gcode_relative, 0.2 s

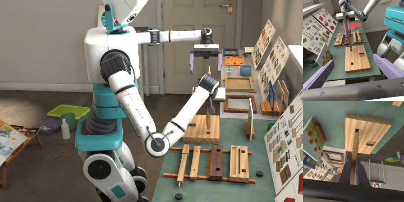R 441 -86 168, 20 73 -65, -96 27 -1, 13. L 496 195 236, -23 -83 -50, -96 27 0, 128. Base. Camera 62 -1485 796, 8 92 -38, 99 -11 -4

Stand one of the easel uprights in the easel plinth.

T1 G91 G1 X1.1 Y-0.1 Z-8.6 A0.0 B0.0 C0.0 S0.0
